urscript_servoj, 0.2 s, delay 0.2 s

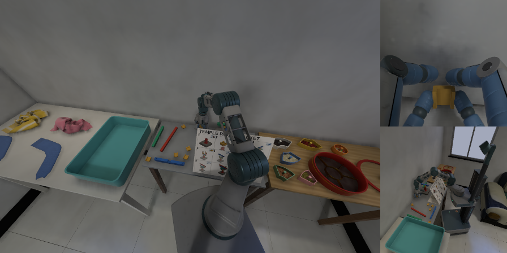R joints 48 -49 56 76 0 48 -27, 646 -120 783, 0 0 -100, 89 46 0, 35, tips 0 -23 154, 17 0 152, 0 31 157, -30 0 157. Torso joints 581. Base. Head -15 48. Camera 16 142 1552, 65 -17 -74, -26 -97 0
servoj([0.8414, -0.8509, 0.9777, 1.3259, 0.0044, 0.8336, -0.4677])
rq_move(200)
set_thumb([0.000, -0.023, 0.154])
set_index([0.017, 0.000, 0.152])
set_middle([0.000, 0.031, 0.157])
set_ring([-0.030, 0.000, 0.157])
set_torso([0.581])
set_base([0.000, 0.000, 0.0000])
set_head([-0.2631, 0.8365])

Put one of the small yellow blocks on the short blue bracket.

servoj([0.8391, -0.8479, 0.9729, 1.3239, 0.0042, 0.8430, -0.4684])
rq_move(223)
set_index([0.016, 0.000, 0.151])
set_middle([0.000, 0.017, 0.151])
set_ring([-0.017, 0.000, 0.151])
set_base([0.000, 0.000, 0.0003])
